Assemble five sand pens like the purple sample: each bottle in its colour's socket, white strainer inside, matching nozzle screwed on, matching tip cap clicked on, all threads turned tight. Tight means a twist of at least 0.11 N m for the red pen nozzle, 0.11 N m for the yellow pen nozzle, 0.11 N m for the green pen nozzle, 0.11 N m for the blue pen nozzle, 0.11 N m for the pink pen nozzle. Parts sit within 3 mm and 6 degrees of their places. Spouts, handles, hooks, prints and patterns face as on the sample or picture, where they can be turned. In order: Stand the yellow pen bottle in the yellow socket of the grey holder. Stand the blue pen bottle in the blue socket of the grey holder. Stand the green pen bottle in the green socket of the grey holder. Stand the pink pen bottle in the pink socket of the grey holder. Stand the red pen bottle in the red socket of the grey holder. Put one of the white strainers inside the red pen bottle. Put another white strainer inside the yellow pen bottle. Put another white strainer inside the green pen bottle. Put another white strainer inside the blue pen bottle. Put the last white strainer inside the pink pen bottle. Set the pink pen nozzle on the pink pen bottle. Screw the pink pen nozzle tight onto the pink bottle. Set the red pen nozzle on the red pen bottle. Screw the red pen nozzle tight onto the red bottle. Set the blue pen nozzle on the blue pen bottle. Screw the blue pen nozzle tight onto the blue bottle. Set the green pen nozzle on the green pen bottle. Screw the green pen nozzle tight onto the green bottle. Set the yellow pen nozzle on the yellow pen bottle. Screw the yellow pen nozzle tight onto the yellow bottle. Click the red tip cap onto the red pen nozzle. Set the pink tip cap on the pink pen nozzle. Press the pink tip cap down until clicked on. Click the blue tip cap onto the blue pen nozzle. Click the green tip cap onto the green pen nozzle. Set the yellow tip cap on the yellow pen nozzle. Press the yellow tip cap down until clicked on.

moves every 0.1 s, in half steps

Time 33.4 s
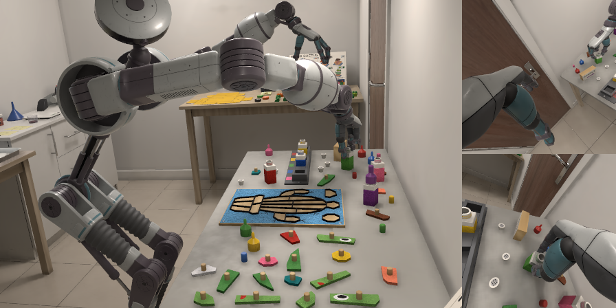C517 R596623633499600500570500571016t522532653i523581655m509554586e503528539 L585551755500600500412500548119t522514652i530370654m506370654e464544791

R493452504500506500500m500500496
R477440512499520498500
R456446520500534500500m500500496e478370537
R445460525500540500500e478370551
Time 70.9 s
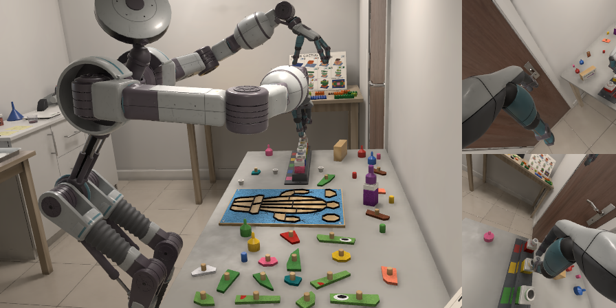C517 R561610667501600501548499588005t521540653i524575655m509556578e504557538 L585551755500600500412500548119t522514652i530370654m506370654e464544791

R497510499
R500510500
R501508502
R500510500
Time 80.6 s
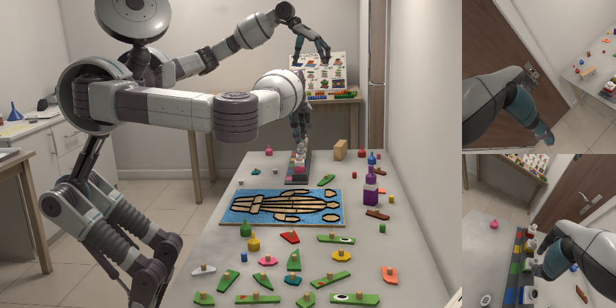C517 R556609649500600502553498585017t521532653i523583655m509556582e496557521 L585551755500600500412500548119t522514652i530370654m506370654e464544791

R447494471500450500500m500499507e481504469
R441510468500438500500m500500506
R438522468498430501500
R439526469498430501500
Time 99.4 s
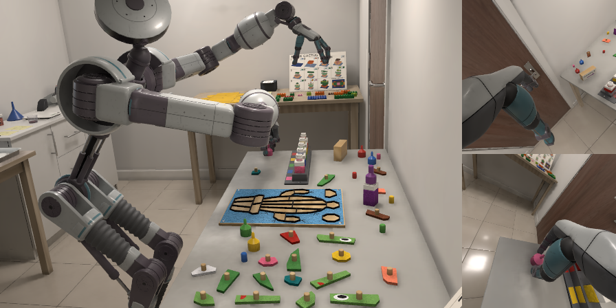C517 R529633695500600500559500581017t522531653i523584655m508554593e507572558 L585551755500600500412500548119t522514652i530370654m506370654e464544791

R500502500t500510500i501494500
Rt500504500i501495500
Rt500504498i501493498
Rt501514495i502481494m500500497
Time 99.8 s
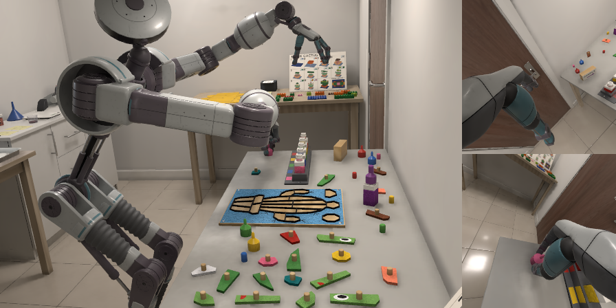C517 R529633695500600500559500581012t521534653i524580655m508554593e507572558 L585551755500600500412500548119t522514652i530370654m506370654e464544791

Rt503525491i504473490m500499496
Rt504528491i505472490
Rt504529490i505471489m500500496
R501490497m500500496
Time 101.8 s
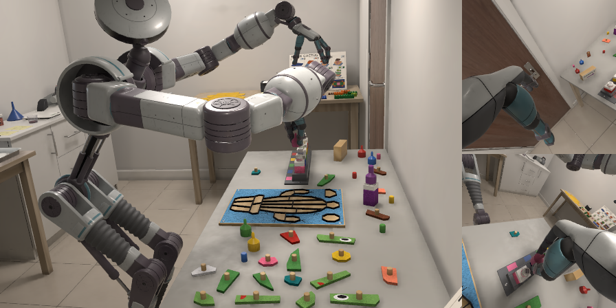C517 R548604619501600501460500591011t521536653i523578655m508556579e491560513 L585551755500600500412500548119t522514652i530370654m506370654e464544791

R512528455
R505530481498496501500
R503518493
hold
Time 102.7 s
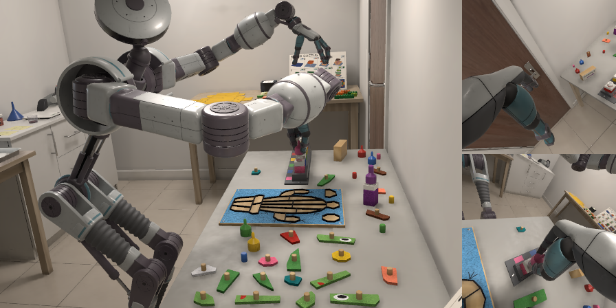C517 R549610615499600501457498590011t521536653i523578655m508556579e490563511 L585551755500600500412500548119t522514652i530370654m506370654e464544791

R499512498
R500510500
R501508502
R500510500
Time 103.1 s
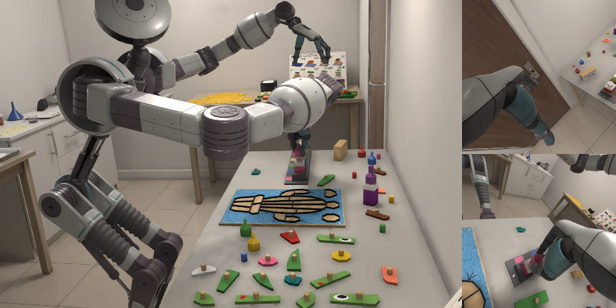C517 R549612615498600503457496590011t521536653i523578655m508556579e489565512 L585551755500600500412500548119t522514652i530370654m506370654e464544791

R500510500
R500510500t505528491i505472489
R500510500
R500508500
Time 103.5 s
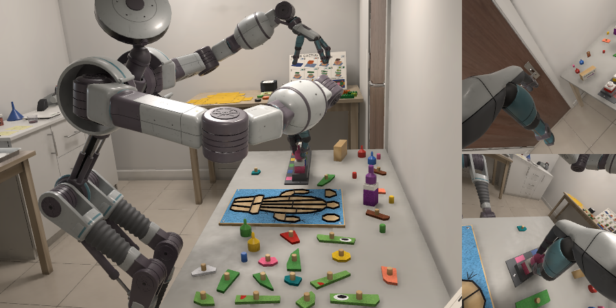C517 R549613615498600503457496590011t522536653i523578655m508556579e489566512 L585551755500600500412500548119t522514652i530370654m506370654e464544791

hold
R500500500
hold
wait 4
R500500500500506500500
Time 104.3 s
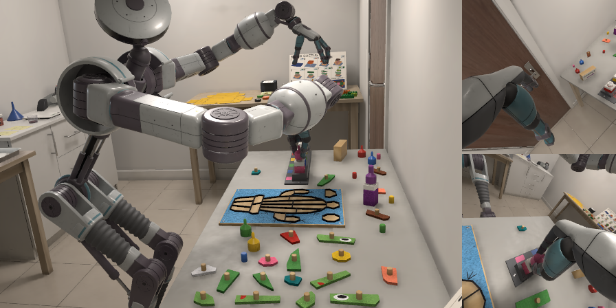C517 R549614615498600503457497590011t522536653i523578655m508556579e489566512 L585551755500600500412500548119t522514652i530370654m506370654e464544791

R500502500500532500500
R502502499500560500500
R499502498500578500500
R499502498502582499500
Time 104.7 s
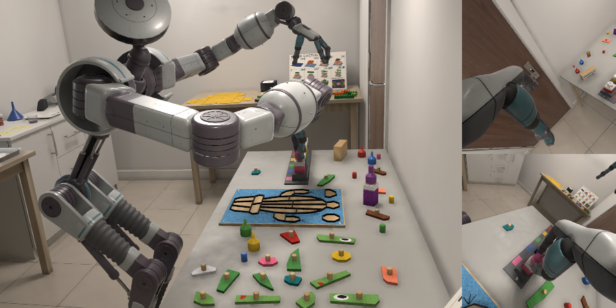C517 R549614615499600502497498600011t522536653i523578655m508556579e483566504 L585551755500600500412500548119t522514652i530370654m506370654e464544791

R499502498502582499500
R499502498502582499500
R499502498502582499500
R499502498502582499500
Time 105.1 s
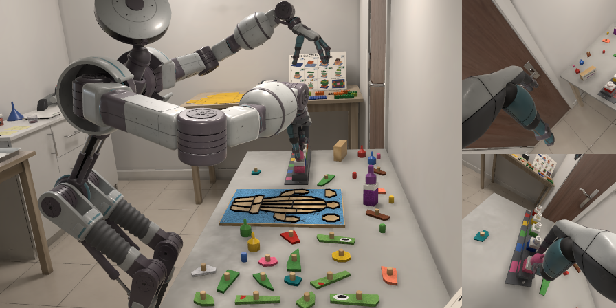C517 R550614614500600502545498589011t522536653i523578655m508556579e476562495 L585551755500600500412500548119t522514652i530370654m506370654e464544791

R497502499502582499500
R497504499501582497500
R498504501501582497500
R498504501499582498500
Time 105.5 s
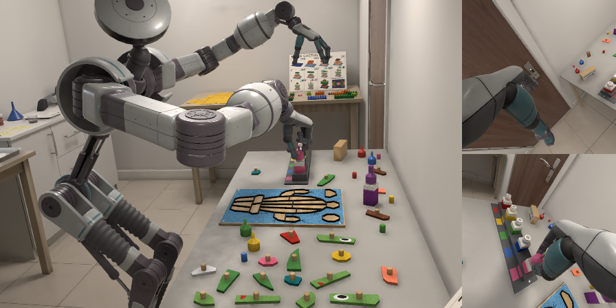C517 R549614614502600503589497546011t522536653i523578655m508556579e475563495 L585551755500600500412500548119t522514652i530370654m506370654e464544791

R498502501500584500500
R500504500499584498500
R500504500497584499500
R498504501497582499500
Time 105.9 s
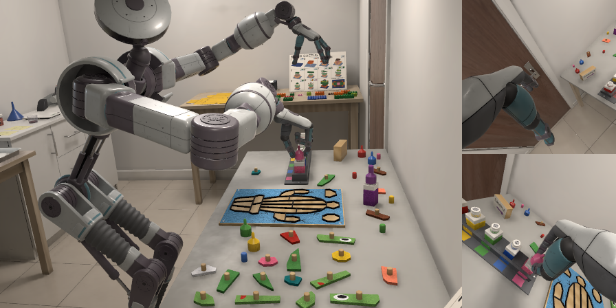C517 R549614614503600502600497490011t522536653i523578655m508556579e483568504 L585551755500600500412500548119t522514652i530370654m506370654e464544791

R499502503497582499500
R499502503497582499500
R499504503497582502500
R499504503497580502500
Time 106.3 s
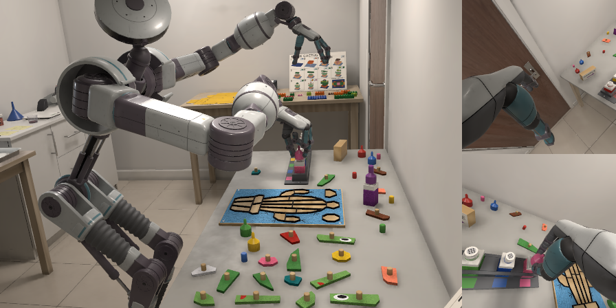C517 R549614614503600500579498439011t521536653i523578655m508556579e492574519 L585551755500600500412500548119t522514652i530370654m506370654e464544791

R499504503497580502500
R499502503497580502500
R499502503497584502500
R501500502497584502500
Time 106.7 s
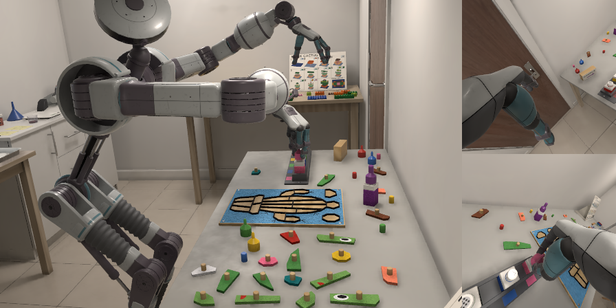C517 R549614614503600498535497406011t521536653i523578655m508556579e502550533 L585551755500600500412500548119t522514652i530370654m506370654e464544791

R501500502499584503500
R500500500499566503500
R500500500499536503500
hold
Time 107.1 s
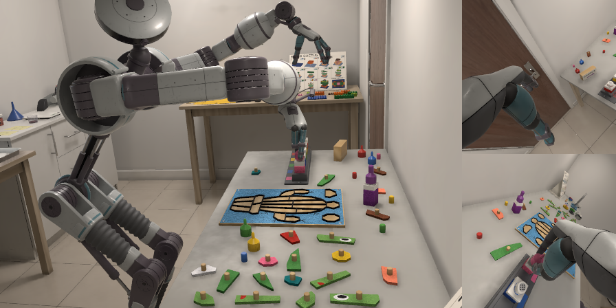C517 R549614614501600497499497400011t521536653i523578655m508556579e506538543 L585551755500600500412500548119t522514652i530370654m506370654e464544791

hold
hold
R500502500500502500500t504522494i503478493e501476509
R500502500500504500500t501507498i501492498e501466513
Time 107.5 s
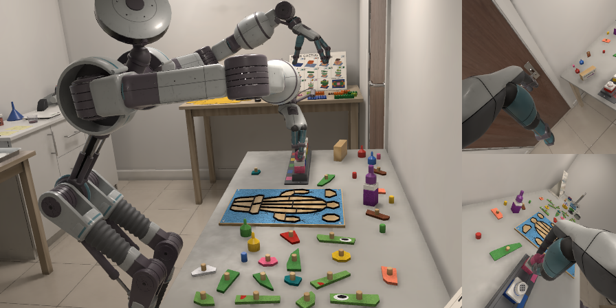C517 R549614614501600496498496400011t522535653i523578655m508556579e506537543 L585551755500600500412500548119t522514652i530370654m506370654e464544791

R501500502500504500500t500499500i500501500
hold
Rt500499500
R500502500500494500500i500500499e498492497
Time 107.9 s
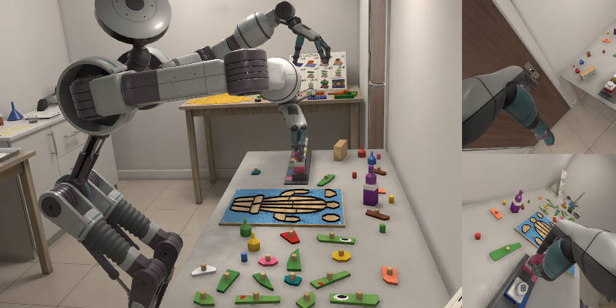C517 R549614614500600496497496400014t521534653i523581655m508556579e506534545 L585551755500600500412500548119t522514652i530370654m506370654e464544791

R499502498503460501500t501497500i500502500e491464485
R499500498504424502500t500495500i499506500m500499504
R498498497504402502500i499506500m500500507e471450441
R498498497506396501500t500498500i500504500m500500507
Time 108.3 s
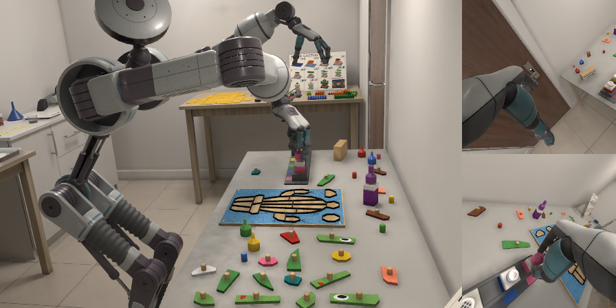C517 R549614614500600498547499411022t521529653i522586655m508555584e503527538 L585551755500600500412500548119t522514652i530370654m506370654e464544791

R501498497506394501500i500501500m500500505
R501500497503392501500t500501500
R502498499502392499500m500500503
R499500498502392499500m500500503e438504395
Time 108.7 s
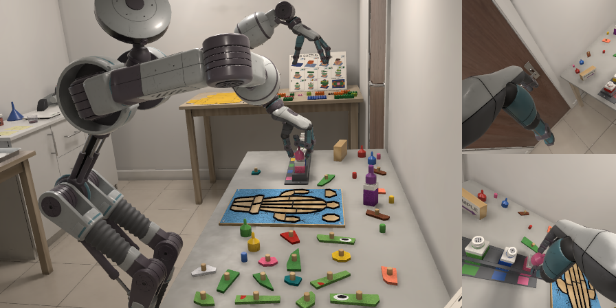C517 R549614614499600498594500466021t521530653i523587655m509555588e494523521 L585551755500600500412500548119t522514652i530370654m506370654e464544791

R501500497504394500500e435502402
R501498497504394500500m500500503
R503496498504402500500m500500503e444498429
R502500499504414500500
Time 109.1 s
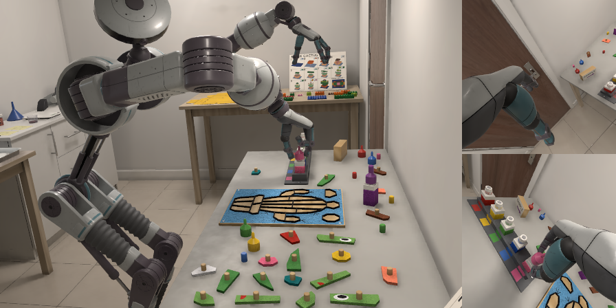C517 R549614614500600498594501535021t521530653i523587655m509554591e483523505 L585551755500600500412500548119t522514652i530370654m506370654e464544791

R503500501503422501500m500500502e472482473
R502500499503432501500
R503498501503440501500
R504496500503446501500
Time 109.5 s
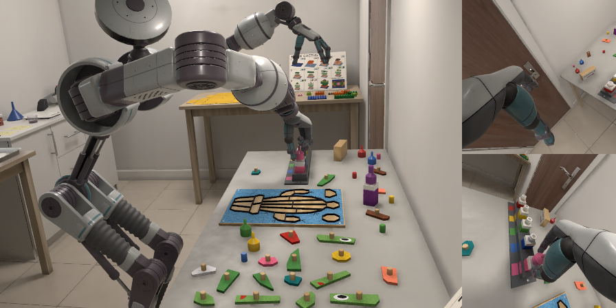C517 R549614614500600498572501570021t521530653i523587655m509554593e479520501 L585551755500600500412500548119t522514652i530370654m506370654e465545791

R504498500503446501500
R503498501503444501500e503574482
R502500499503442501500e506604482
R501502497501442502500
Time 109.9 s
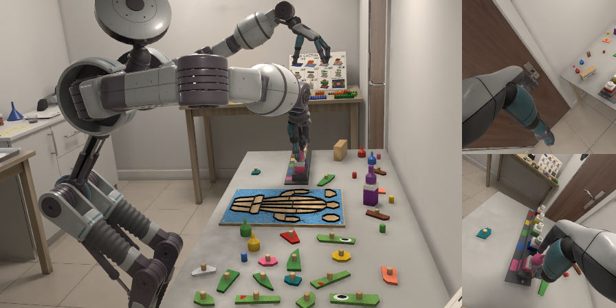C517 R550614614501600500536500593021t521530653i523587655m509554593e480532499 L585551755500600500412500548119t522514652i530370654m506370654e464544791

R502502499501436502500
R502496503500426500500e531562531
R499500503498416501500
R499500503498406501500e550542563
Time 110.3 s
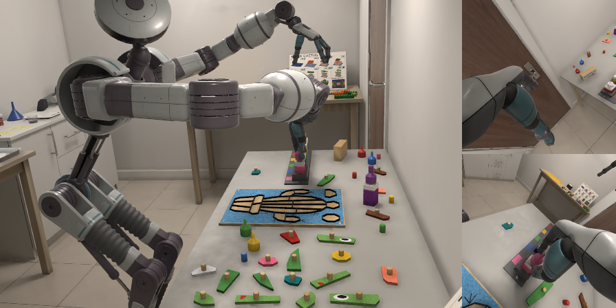C517 R549614614501600500484500599021t521530653i523587655m509554593e484545503 L585551755500600500412500548119t522514652i530370654m506370654e464544791

R499506503499398503500
R502502503499394503500e564518592
R502500503497394502500
R499498503496392500500e559482604
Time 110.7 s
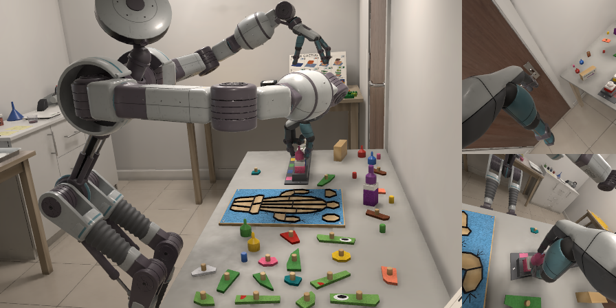C517 R549614615500600501423499563021t521530653i523587655m509554593e496551519 L585551755500600500412500548119t522514652i530370654m506370654e464544791

R498500504496392500500e550474601
R498498501496392500500
R500500500496394500500e538474589
R500500500494394499500e531442582
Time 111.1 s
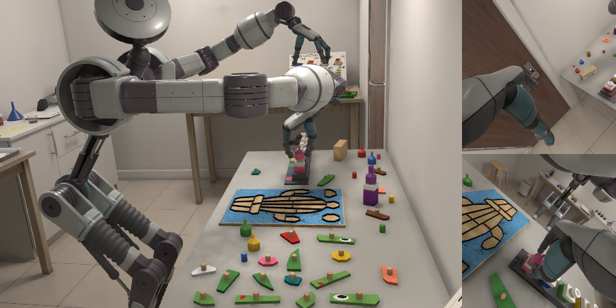C517 R549614615499600502400500494021t521530653i523587655m509554593e504547537 L585551755500600500412500548119t522514652i530370654m506370654e464544791

R500498500494400499500e521426569
R498496501494434499500
R499498498497472499500
R501502497497494499500
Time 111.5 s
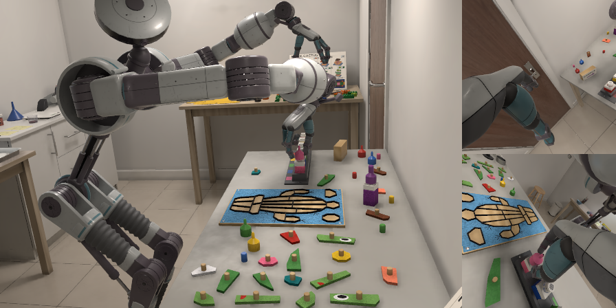C517 R549614615499600501410500457021t521530653i523587655m509554593e507538545 L585551755500600500412500548119t522514652i530370654m506370654e464544791

hold
hold
hold
Ri500499500
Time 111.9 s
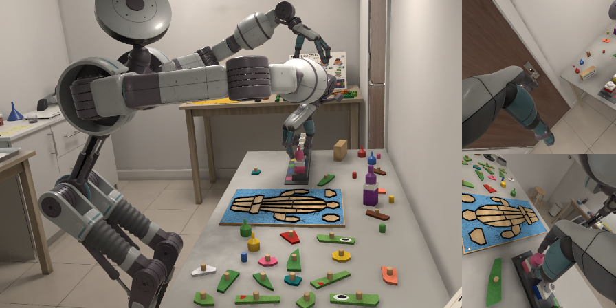C517 R549614615500600500410499457021t521530653i523587655m509554593e507538546 L585551755500600500412500548119t522514652i530370654m506370654e464544791

R499500498499502498500t500504500i500495500
R499500498500504500500t500507500i501492500
R500500500500504500500t500509500i500495500
R500500500500508500500t500503500i501495500
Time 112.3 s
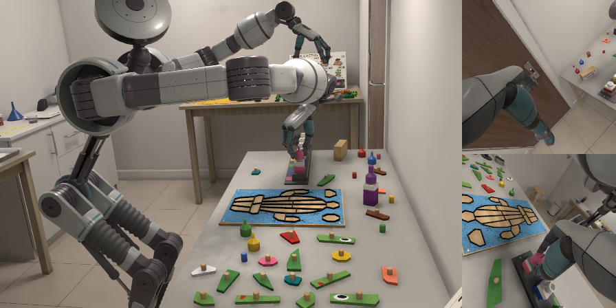C517 R549614615500600500409500459013t521535653i523582655m509554593e507538546 L585551755500600500412500548119t522514652i530370654m506370654e464544791

R500500500500532500500t500503499i500494498
R502502499500560500500t502513496i503483495m500500497
R503502498502578499500t503525492i504474491m500499496
R503502498502582499500t503528490i505473490
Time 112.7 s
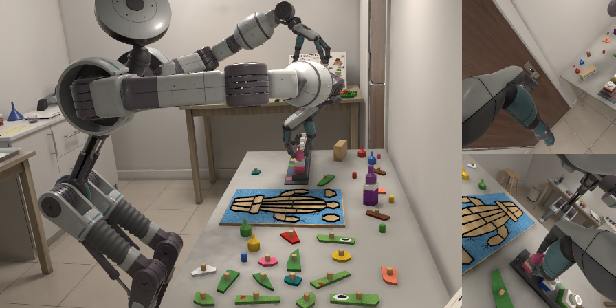C517 R549614615500600499400500499011t521536653i523579654m509554590e505541541 L585551755500600500412500548119t522514652i530370654m506370654e464544791

R502502499502584499500t503528491i505472490m500500496
R502502499503584501500m500500496
R501502497503584501500m500500496
R501502497503582501500t505528491m500500496
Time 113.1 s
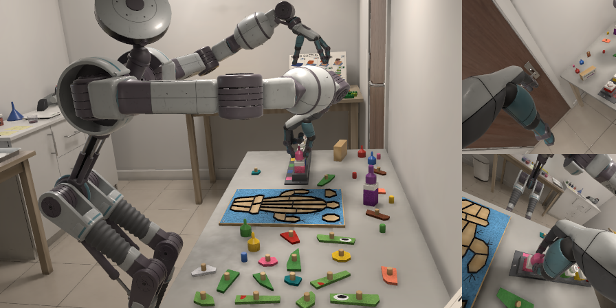C517 R549614615500600499415500553010t520536652i525579654m509554585e500546528 L585551755500600500412500548119t522514652i530370654m506370654e464544791

R501502497502582499500
R501500497502584499500m500500496
R501500497502584499500
R501502497502582499500m500501497
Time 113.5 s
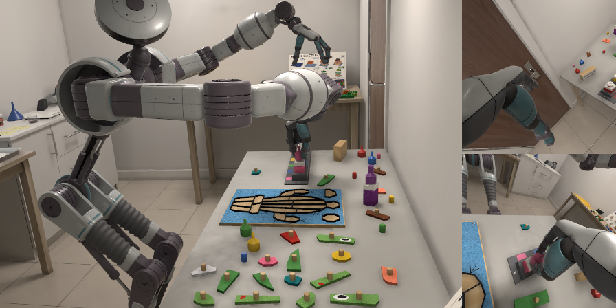C517 R549614615499600498457501591010t521536653i525579655m509554581e492548513 L585551755500600500412500548119t522514652i530370654m506370654e464544791

R501502497502582499500
R501502497502584499500
R498502497502584496500t506528490m500501499
R498502497502582496500
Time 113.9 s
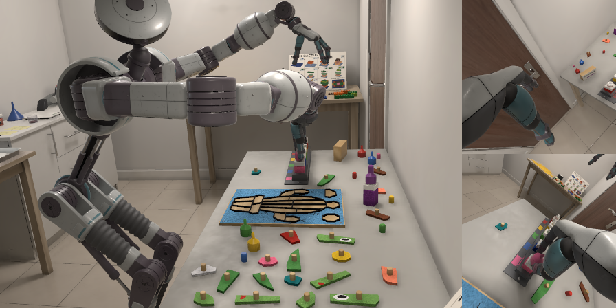C517 R550615614500600499514501599011t521536653i525579655m509556579e483543502 L585551755500600500412500548119t522514652i530370654m506370654e464544791

R498502497502576499500
R499502498502570499500
R497502499502562499500
R497502499499552498500
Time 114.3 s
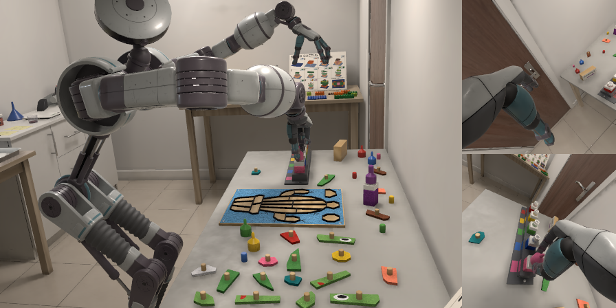C517 R550615614499600500557500582011t522537652i525579655m509556579e479533498 L585551755500600500412500548119t522514652i530370654m506370654e464544791

R497502499499532498500
R498502501499514498500
R500502500
hold
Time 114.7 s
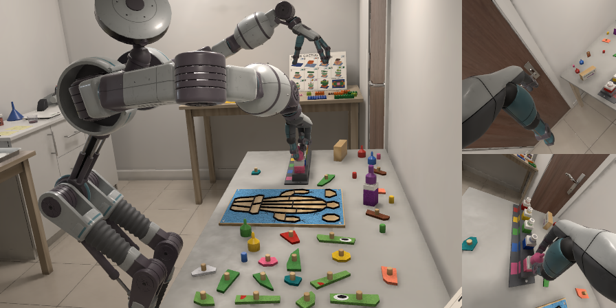C517 R550614614500600500565500576011t522537652i525579655m509556579e478530498 L585551755500600500412500548119t522514652i530370654m506370654e464544791

Rt506527490
hold
Rt503516496i501484495
R500502500500504500500t499502500i500498500
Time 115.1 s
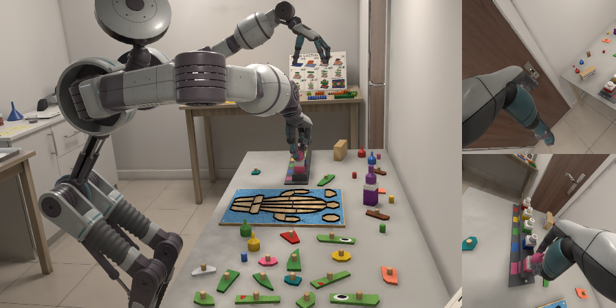C517 R550614614500600500565500576011t522536653i525579655m509556579e478530498 L585551755500600500412500548119t522514652i530370654m506370654e464544791

Rt499500500i500501500
Rt499500500
Rt500500499i500501500
Rt500499500
R500502500500490500500t501496500i500504500
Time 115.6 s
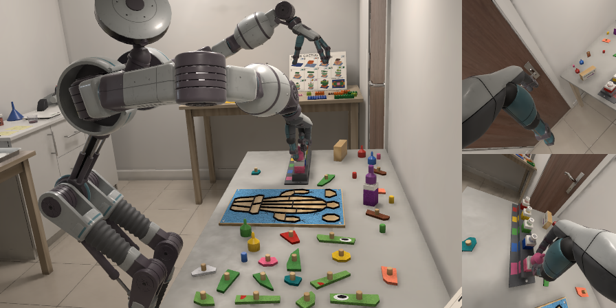C517 R550615614500600500566500575015t521534652i525582655m509556579e478530498 L585551755500600500412500548119t522514652i530370654m506370654e464544791

R498500501500468500500t501496500
R500498500500450500500e502538496
R501498502500442500500t500499500i499501500m500499505e508582498
R502500499500434500500i498501500m500500507e512604504
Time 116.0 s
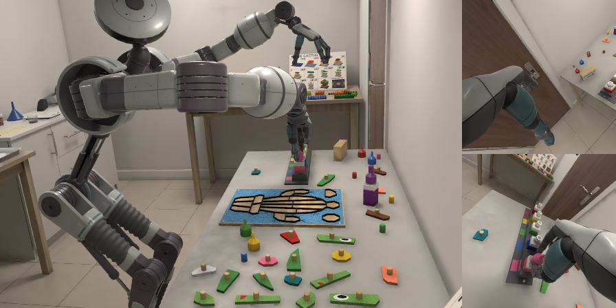C517 R550614614501600499542500591020t522530652i525585655m509555580e479537497 L585551755500600500412500548119t522514652i530370654m506370654e464544791

R500504500501428502500m500500507
R503496501500420500500m500500507
R499502503498410501500m500499506
R500500504498402501500m500499505e556534571
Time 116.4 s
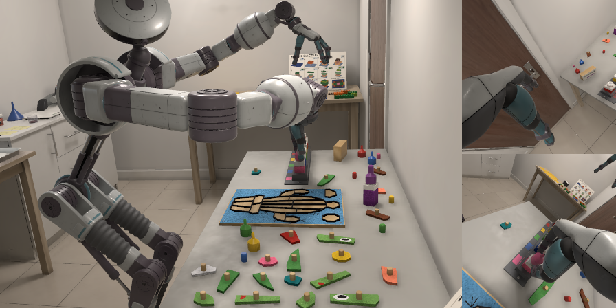C517 R549615614501600500489500599020t522530653i523586655m509555590e484553503 L585551755500600500412500548119t522514652i530370654m506370654e464544791

R500502504499400503500m500500503
R502500503498410501500e557504582
R501500502497444502500m500500501
hold
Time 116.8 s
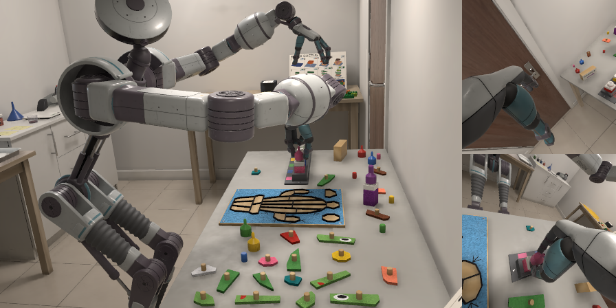C517 R550615615500600501436499577020t522530653i523586655m509554592e494555517 L585551755500600500412500548119t522514652i530370654m506370654e464544791

hold
hold
R500500500500500500500t500499501i500499500
R501500502500502500500t499502501i500495500
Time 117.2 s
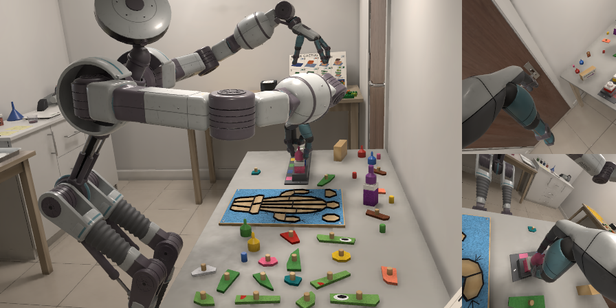C517 R549615614500600500435500576020t522530653i523586655m509554593e494555517 L585551755500600500412500548119t522514652i530370654m506370654e464544791

R501500502500504500500t499506501i500494500
Rt500506500i500494500
R500500500500502500500t500506500i500495500
R500500500500522500500t500503499i500496499
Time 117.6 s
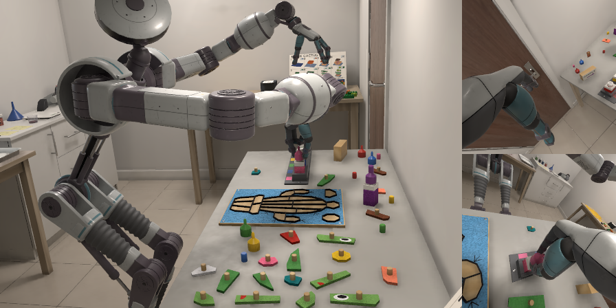C517 R549615615500600500437500577013t521534654i523581655m509554593e494555517 L585551755500600500412500548119t522514652i530370654m506370654e464544791

R500502500500552500500t501515496i502485496m500500498
R501502497500574500500t503525492i504476492m500499496
R500502496502580499500t504528491i505474491
R498502497502582499500t504528491i505473490m500500496
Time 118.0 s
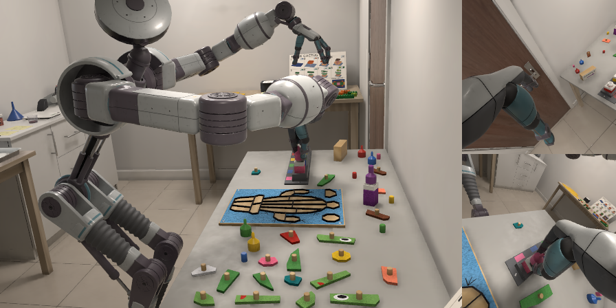C517 R550615615499600499468501595010t520536653i523579655m509554590e487555507 L585551755500600500412500548119t522514652i530370654m506370654e464544791

R499502498502582499500m500500496
R499502498502582499500m500500496
R499502498501580497500t505526491m500500496
R496502498501580497500i503474491m500500496
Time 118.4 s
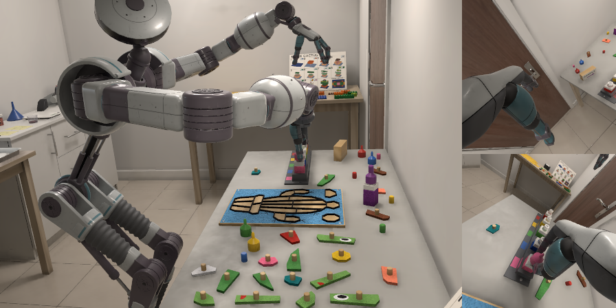C517 R550615614499600499530501595010t519536653i525579655m509554585e480550498 L585551755500600500412500548119t522514652i530370654m506370654e464544791

R496502500502580499500
R496502500502582499500t506525492i503475491m500500496
R497504499500582500500
R499504498499580498500
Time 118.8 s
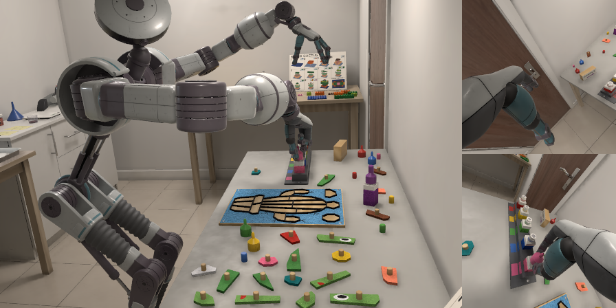C517 R549615614499600500576501565010t520537653i524579655m509554580e478544495 L585551755500600500412500548119t522514652i530370654m506370654e464544791

R498504501499580498500i503475491m500502499
R498502501499582498500
R498502501499582498500
R498504501497582499500
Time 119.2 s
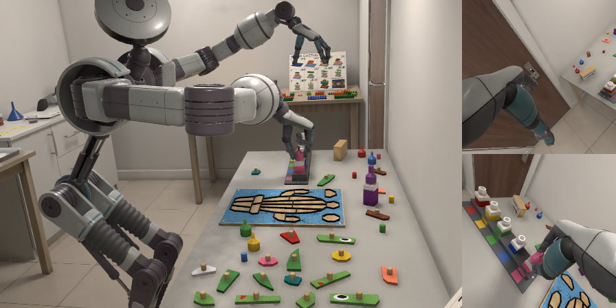C517 R549615614500600501599500515011t521537653i523579655m509556579e483548501 L585551755500600500412500548119t522514652i530370654m506370654e464544791

R498504504497580499500
R498502504497582499500
R499504503498582501500
R499504503498582501500
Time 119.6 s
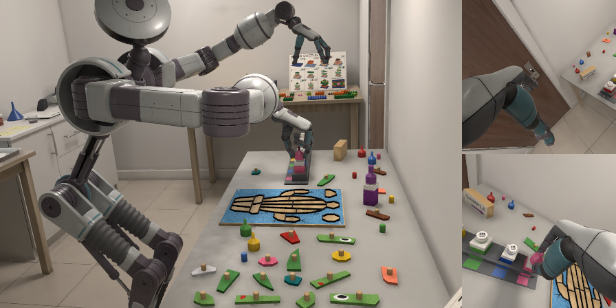C517 R549615614500600501592500460011t521536653i523579655m509556579e492553513 L585551755500600500412500548119t522514652i530370654m506370654e464544791

R501504502498580501500
R499504503496580500500
R499504503497582502500
R498504504497582502500
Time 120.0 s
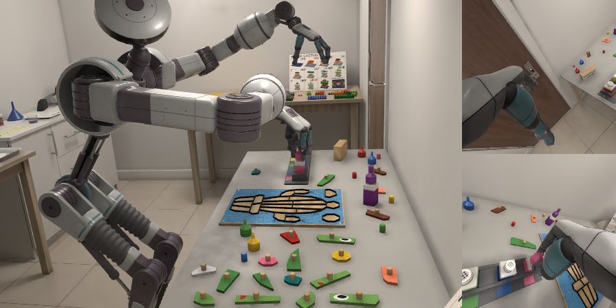C517 R549615614500600501557501418011t521537653i523579655m509556579e499559527 L585551755500600500412500548119t522514652i530370654m506370654e464544791

R499504503498582501500
R501502502498580501500
R501502502499580503500
R501500502499560503500
